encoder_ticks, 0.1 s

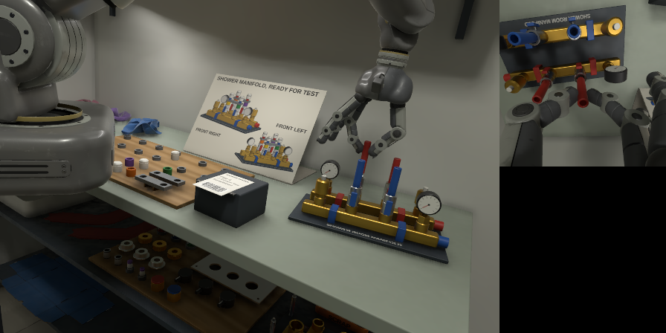R joints 13 44 28 75 -40 79 -135, 701 56 173, -4 5 -100, -61 79 6, 9, tips 0 -18 175, 30 96 176, 0 14 177, -30 94 176. Torso joints 754. Camera 172 -561 330, 36 88 -30, 93 -34 12
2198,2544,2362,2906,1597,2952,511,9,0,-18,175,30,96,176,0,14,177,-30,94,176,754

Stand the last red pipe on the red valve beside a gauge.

2196,2549,2362,2908,1598,2945,515,0,0,-7,171,30,96,176,0,-2,170,-30,94,176,754
